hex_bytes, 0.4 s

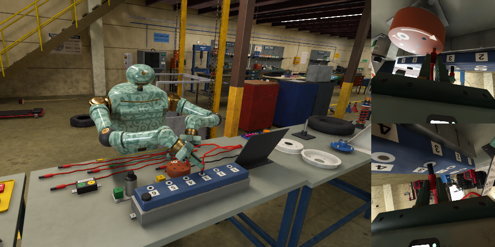R 98 482 893, 81 57 -15, 18 0 98, 15. L 38 509 996, -11 72 -69, 98 -2 -17, 12. Base. Camera 627, 2 31 95, 100 -6 0

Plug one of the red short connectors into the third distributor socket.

843809825800800800FFF83D7F9839800800800FFE800800800
